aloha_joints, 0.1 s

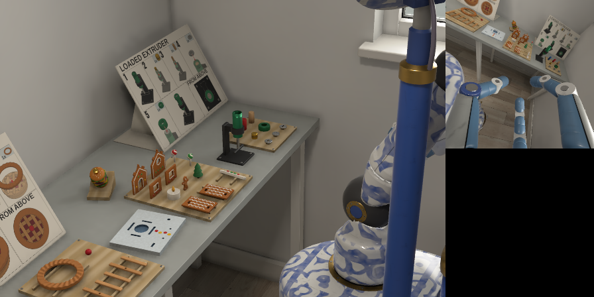R joints 9 -23 -105 131 34 76 -38, 104 -257 256, 89 4 -46, 3 -100 -4, 43, tips 0 -30 146, 25 14 146, -25 14 146. Torso joints 460. Base. Camera -400 1226 1085, 49 -73 -48, -84 -54 -4
[0.165, -0.406, -1.832, 2.283, 0.601, 1.331, -0.671, 0.30, 0.000, -0.030, 0.146, 0.025, 0.014, 0.146, -0.025, 0.014, 0.146, 0.460, 0.000, 0.000, 0.000]

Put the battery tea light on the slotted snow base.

[0.166, -0.405, -1.832, 2.283, 0.601, 1.331, -0.671, 0.33, 0.000, -0.031, 0.147, 0.028, 0.016, 0.147, -0.028, 0.016, 0.147, 0.460, 0.043, -0.026, 0.019]
